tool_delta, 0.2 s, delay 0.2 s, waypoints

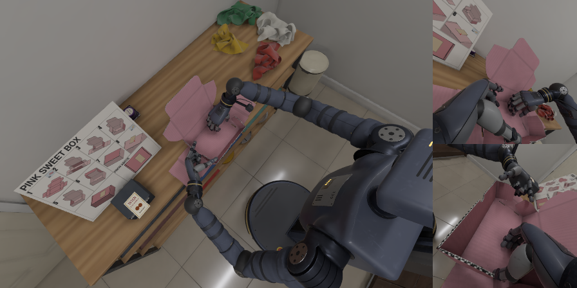R -14 874 428, 1 100 3, -71 3 -71, 47, tips 13 2 124, 21 62 122, 4 67 123, -12 75 122, -27 77 109. L -82 800 276, 60 15 79, 79 5 -61, 70, tips 15 12 123, 15 -103 125, 6 -43 74, -10 -40 66, -21 -39 60. Base. Camera 1749, -4 93 36, 100 4 0

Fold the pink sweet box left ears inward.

R494502505501501500499t501523499i501532504m500517506r500500500l500500500 L495494500500500499501t500500501i500498500r500500500l500500500 B500500500
